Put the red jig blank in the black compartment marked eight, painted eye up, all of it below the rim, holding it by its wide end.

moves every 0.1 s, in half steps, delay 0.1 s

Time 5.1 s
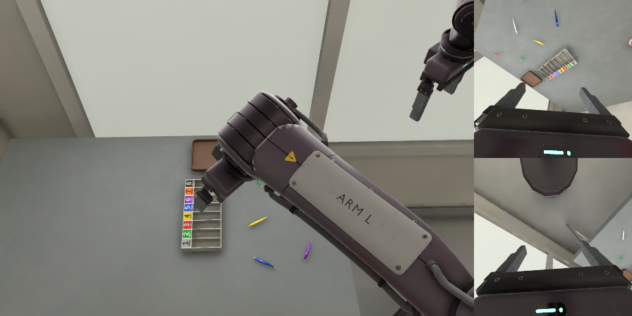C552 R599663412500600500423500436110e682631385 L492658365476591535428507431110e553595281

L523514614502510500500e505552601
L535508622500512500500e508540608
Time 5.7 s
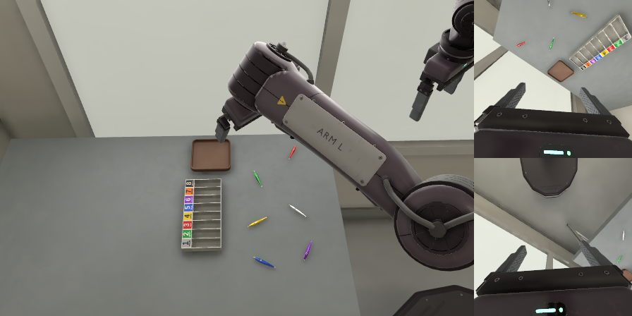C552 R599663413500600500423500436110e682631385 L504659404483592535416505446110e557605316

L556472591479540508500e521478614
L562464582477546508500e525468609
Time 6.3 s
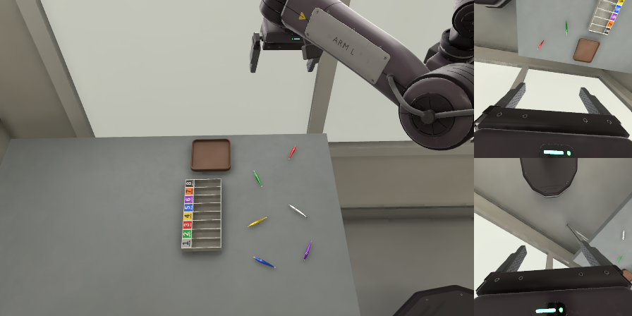C552 R599663413500600500423500436110e682631385 L522649429489597519401490494110e564597345

L544498506480544500500e520472539
L528510489483536497500e513482524
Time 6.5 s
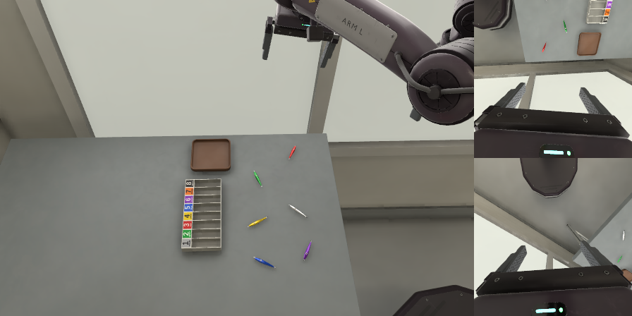C552 R599663413500600500423500436110e682631385 L528648431491599512402489514110e567593351

L520518478485530495500e507490513
L516520477489526494500e503494507
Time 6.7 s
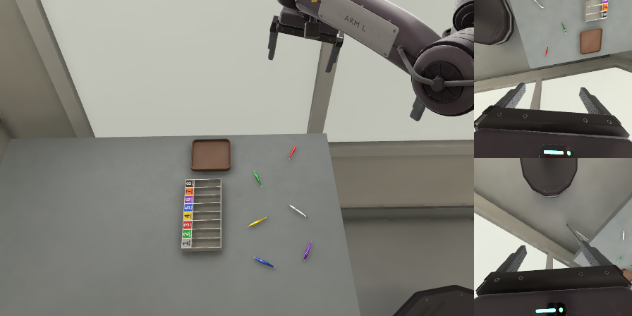C552 R599663412500600500423500436110e682631385 L531651429494600506405493530110e569591354

L512518479491520494500e501496504
L511516482493514495500e500496502
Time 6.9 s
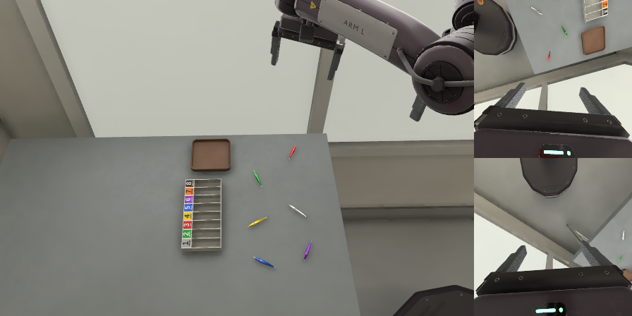C552 R599663412500600500423500436110e682631384 L532653427497600503407497538110e569591355

L510510486495510495500e500496502
L508506488497508496500
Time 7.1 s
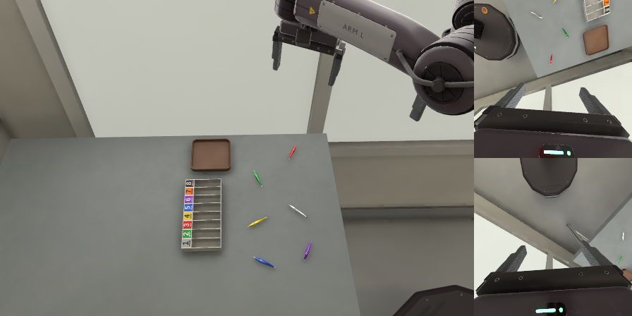C552 R599663413500600500423500436110e682631384 L532655426499600501409499542110e569591355

hold
hold
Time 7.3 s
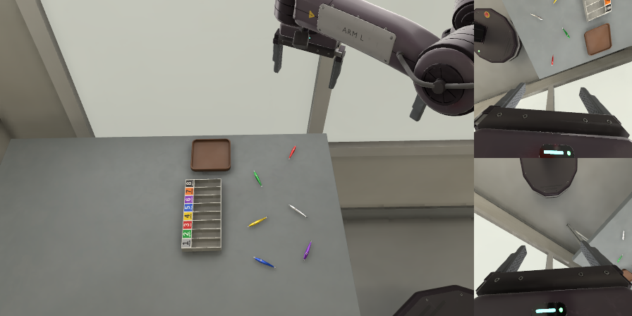C552 R599663412500600500423500436110e682631384 L533655425500600500410500543110e569592355

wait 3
L507496495
L509494492
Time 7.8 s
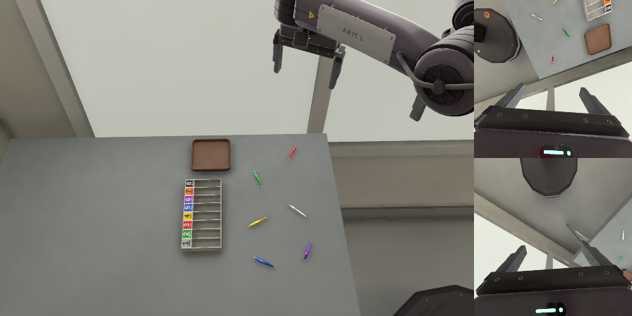C552 R599663412500600500423500436110e682631384 L533655425500600500410500543110e569592355

hold
hold
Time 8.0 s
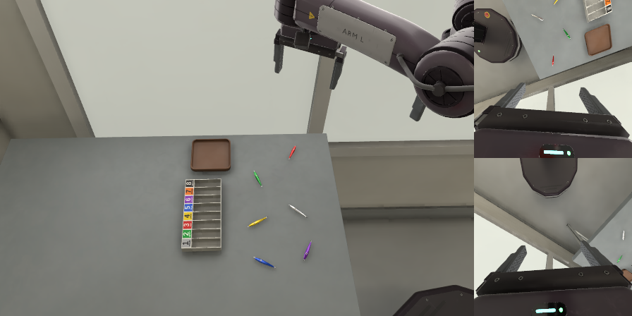C552 R599663412500600500423500436110e682631384 L533655425500600500410500543110e570592354

hold
R502500500 L504500499
R502508500e494508501 L504506497e498502502
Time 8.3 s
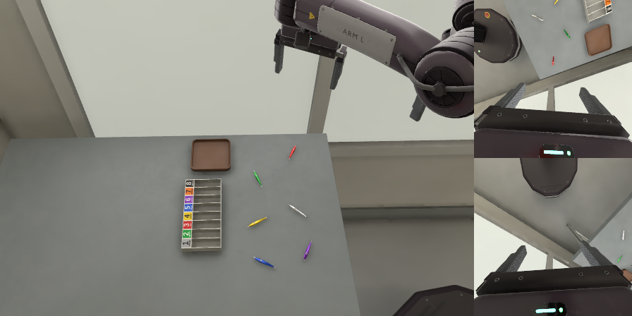C552 R599663412500600500423500436110e682631384 L533655425500600500410500543110e570592355

R502518500e494520501 L503516495e498516502
R504530499e496532501 L506530497e498528502
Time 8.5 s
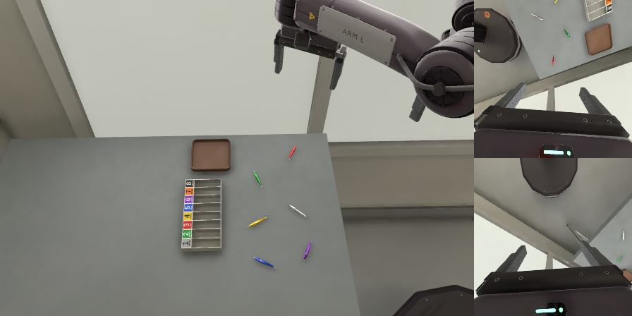C552 R599664413500600500423500436110e682633384 L533657425500600500410500543110e570594355

R502540500e496538501 L506540499e498536502
R502550500e498540500 L504548497e500540500
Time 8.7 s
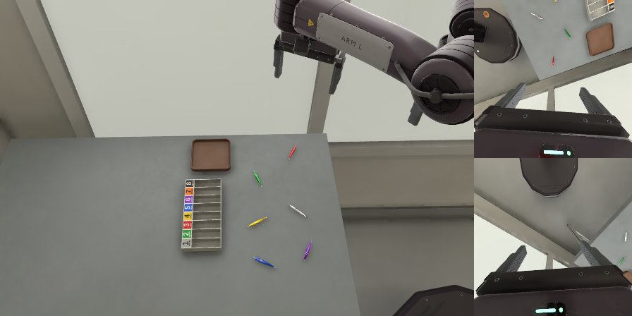C552 R599667412500600500423500436110e682635384 L533660425500600500410500543110e570596355

R502548500e498540500 L504546497e500540500
R504542499e496540501 L504538497e498538500
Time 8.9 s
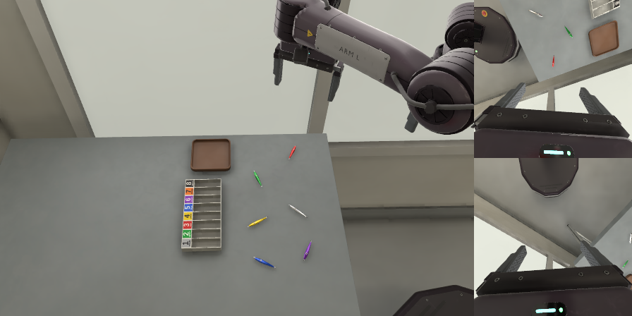C552 R599674413500600500423500436110e682642384 L533667425500600500410500543110e570604354

R504538499e496540501 L504536497e498536502
R504538499e496540501 L504536497e498536502
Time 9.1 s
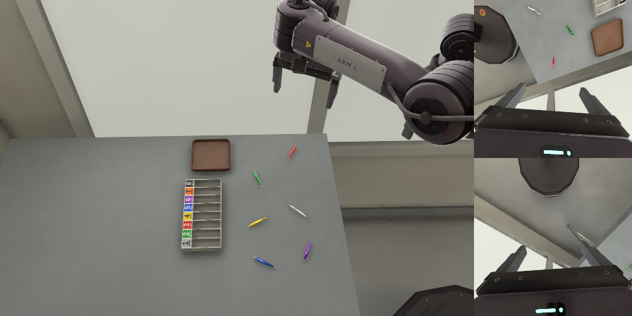C552 R599679413500600500423500436110e682647384 L533671425500600500410500543110e570608354

R502538500e494540501 L504538497e498536502
R502538500e494540501 L504538497e498538502
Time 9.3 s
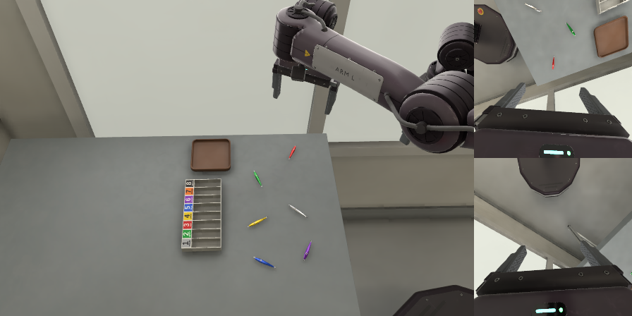C552 R599682413500600500423500436110e682649384 L533675425500600500410500543110e570610354

R502538498e494540503 L504538497e500538502
R502538498e496540503 L506538497e500538502
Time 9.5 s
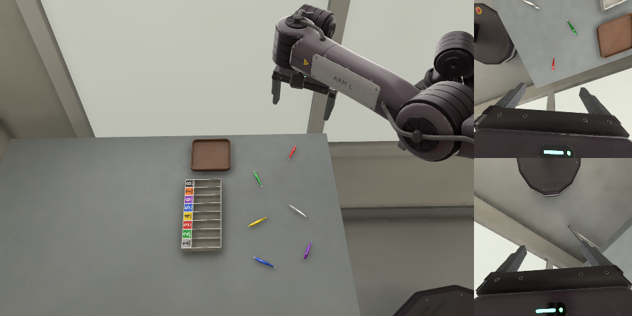C552 R599688413500600500423500436110e682656384 L533680425500600500410500543110e570617354

R502540500e496540501 L506538497e498536502
R502540500e496540501 L506538497e498536502
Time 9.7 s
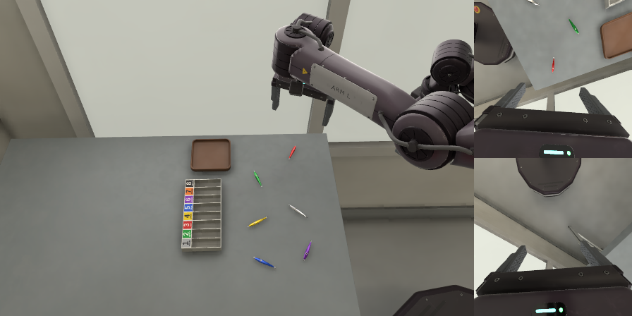C552 R599691412500600500423500436110e682659384 L533684425500600500410500543110e570620354

R502540500e496540501 L504538497e500538502
R502540500e496540501 L504538497e500538502
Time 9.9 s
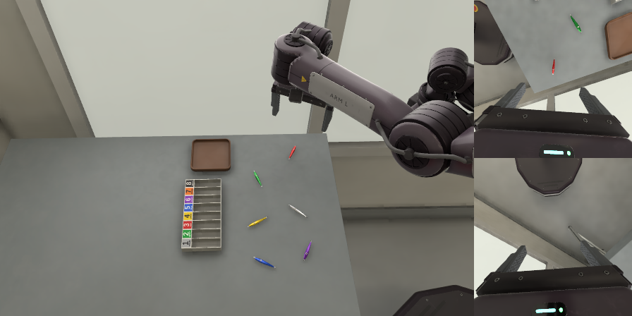C552 R599696412500600500423500436110e682663384 L533689425500600500410500543110e569624354

R502538500e496540501 L504536497e498536502
R504528499e494540501 L504526497e499532504
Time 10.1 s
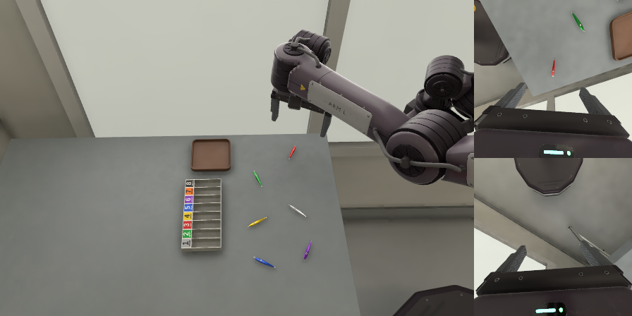C552 R599702413500600500423500436110e682670384 L533694425500600500410500543110e570631354

R502516500e494528501 L504514497e499522504
L504504497
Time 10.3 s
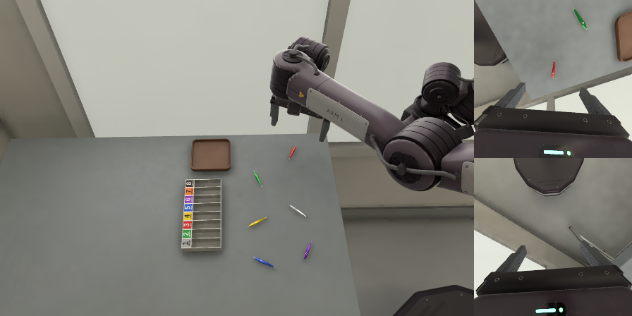C552 R599704413500600500423500436110e682672384 L533697425500600500410500543110e569633354

hold
hold
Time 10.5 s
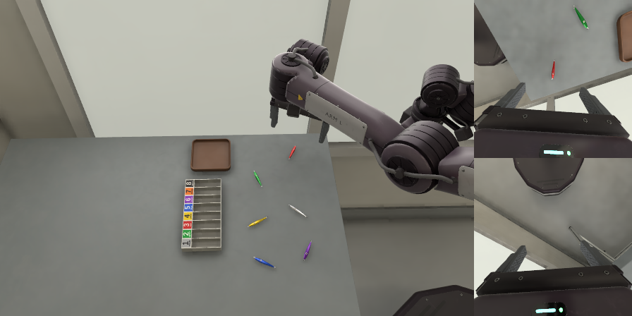C552 R598705413500600500423500436110e682674384 L533697425500600500410500543110e569634355

hold
hold
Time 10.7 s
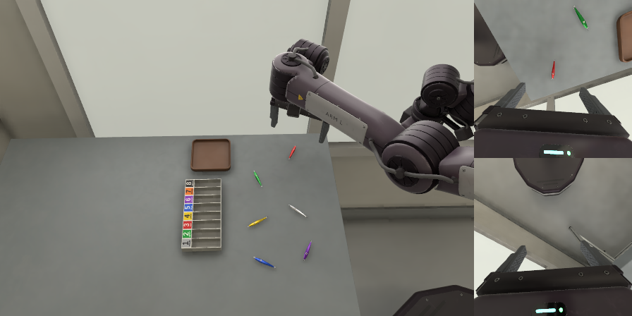C552 R599705413500600500423500436110e682674384 L533697425500600500410500543110e569634355

L506508497500500500460
L505520495500500500460
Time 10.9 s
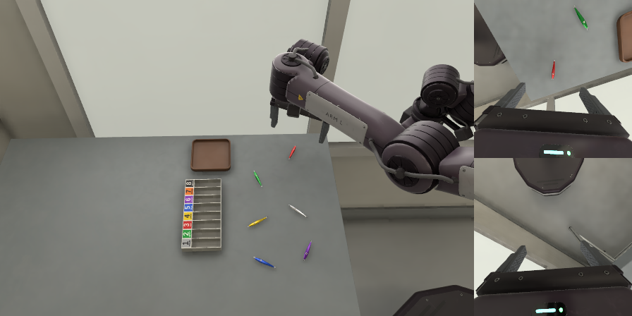C552 R599705413500600500423500436110e682674384 L533698425500600500410500543110e570635354

L505530495498500500460
L503534495
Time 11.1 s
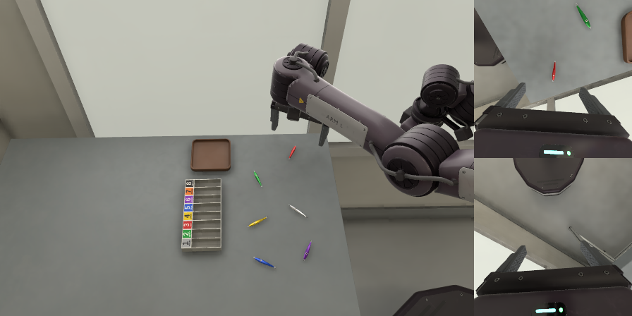C552 R599705413500600500423500436110e682674384 L534702425500600499410501543095e570636354

L503530495500500502460
L503524495502500502460
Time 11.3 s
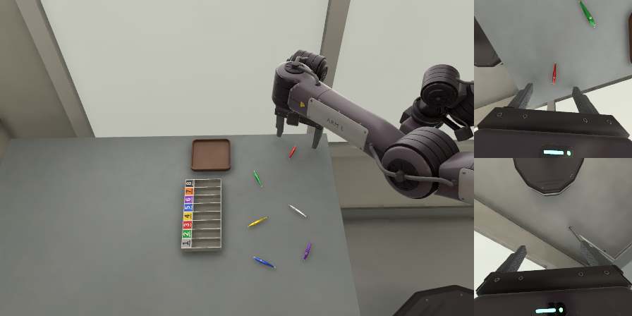C552 R599705413500600500423500436110e682674384 L534706424500600499410500543066e570637353

L504518497502500500460
L504510497500502500460
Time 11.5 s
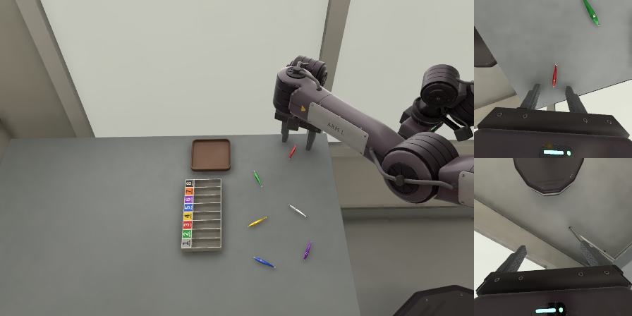C552 R599705413500600500423500436110e682674384 L534708424500600500410500543044e570638352

L504504499500500500463
hold
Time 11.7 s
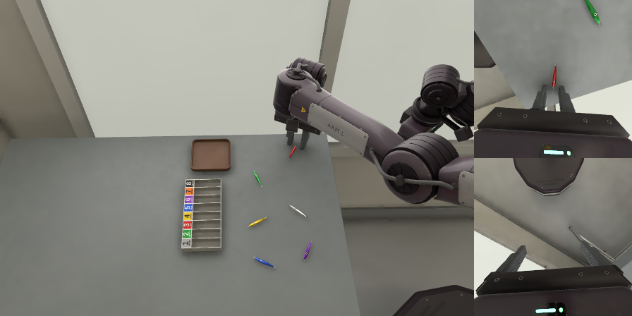C552 R599705413500600500423500436110e682674384 L534708424500600500410500543008e570638352

hold
R502500500
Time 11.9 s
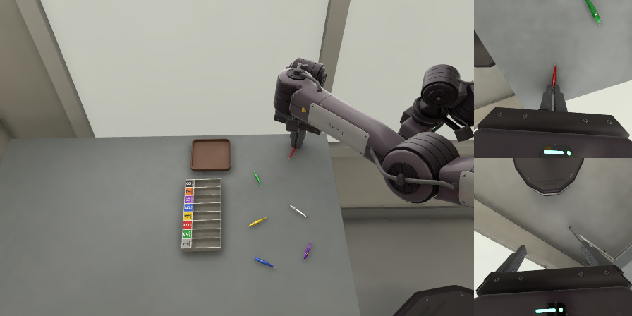C552 R599705412500600500423500436110e682674384 L534708424500600500410500543004e570638352

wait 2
L503480495
L501458496500498500500
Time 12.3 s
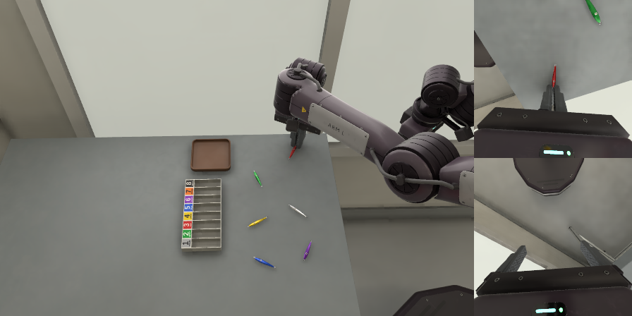C552 R599705412500600500423500436110e682674384 L534708424500600500410500543004e570638353

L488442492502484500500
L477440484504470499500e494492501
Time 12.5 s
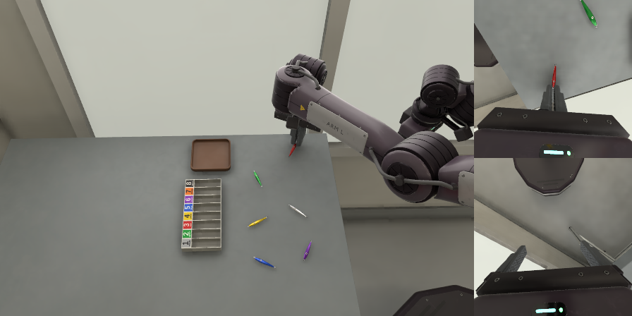C552 R599705413500600500423500436110e682674384 L533704424500600500410500543004e570637353

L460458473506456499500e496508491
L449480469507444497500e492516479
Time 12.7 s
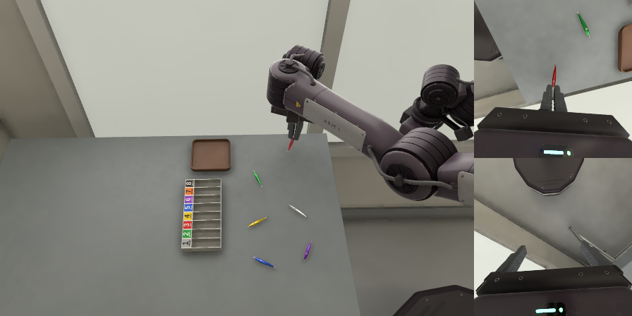C552 R599705413500600500423500436110e682674384 L530698423500600502405499532004e569637353

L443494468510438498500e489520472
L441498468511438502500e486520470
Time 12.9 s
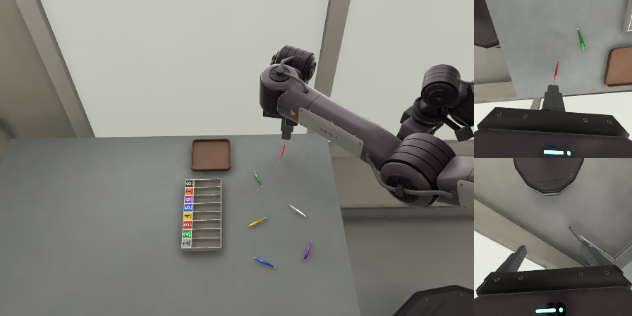C552 R599705413500600500423500436110e682674384 L523695419501600506400500505000e568640349

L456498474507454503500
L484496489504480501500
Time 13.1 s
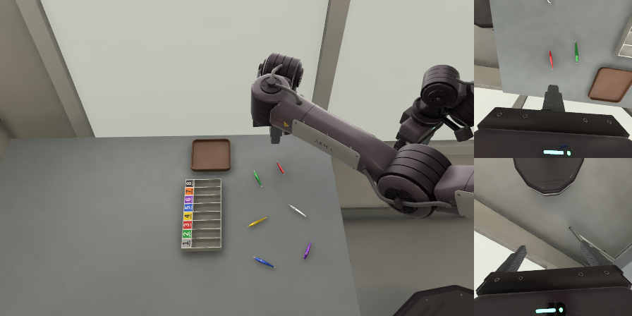C552 R599705412500600500423500436110e682674384 L516696415498600509401500483000e567642346

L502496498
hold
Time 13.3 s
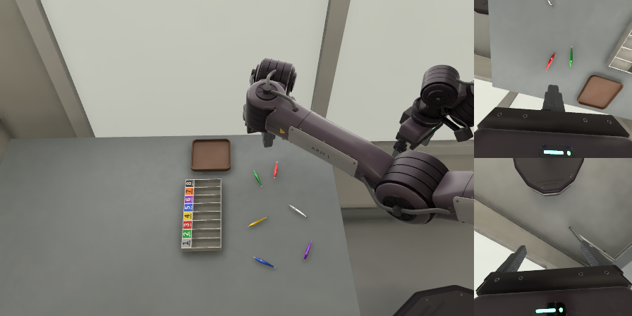C552 R599705412500600500423500436110e682674384 L514696415498599510402500478000e567642346

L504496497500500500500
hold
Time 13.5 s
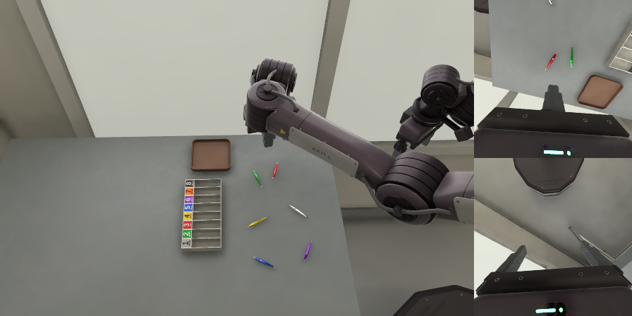C552 R599705413500600500423500436110e682674384 L515696415498599510402500478000e567642346

L503498495500490500500
L505498493500476500510
